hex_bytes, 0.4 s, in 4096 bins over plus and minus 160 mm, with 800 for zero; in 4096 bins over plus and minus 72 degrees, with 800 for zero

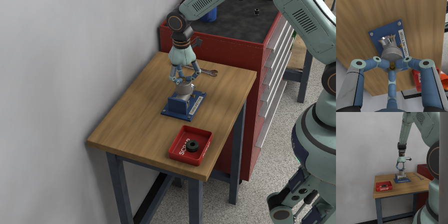R 7 939 1245, 1 100 0, 30 0 -95, 15, tips 0 -14 133, 13 8 133, -13 8 132. Base. Camera 1054, -3 66 75, 100 5 0

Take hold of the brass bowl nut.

8018008087FD7FEA36FFF8008237D47C17E17C48377DB7CB800800800
